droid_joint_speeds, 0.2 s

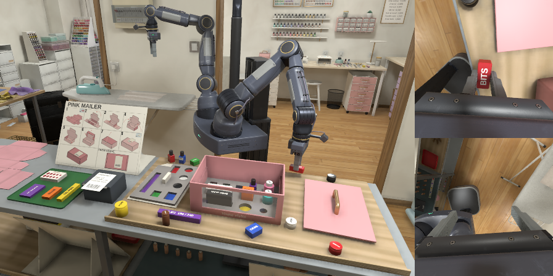R joints 26 -3 24 78 -19 103 -6, 343 -343 434, 0 0 -100, 0 -100 0, 110. L joints 6 -47 -97 116 -56 48 57, -139 487 59, 0 0 -100, 71 70 0, 25. Torso joints 564. Base. Camera 520 1418 655, -25 -88 -40, -96 27 0

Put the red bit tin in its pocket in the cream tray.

[0.00, 0.00, 0.00, 0.00, 0.00, 0.00, 0.00, 0.00, 0.04, 0.31, 0.33, 0.57, -0.02, -0.20, 0.07, 1.00, 0.000, 0.000, 0.000, 0.00]
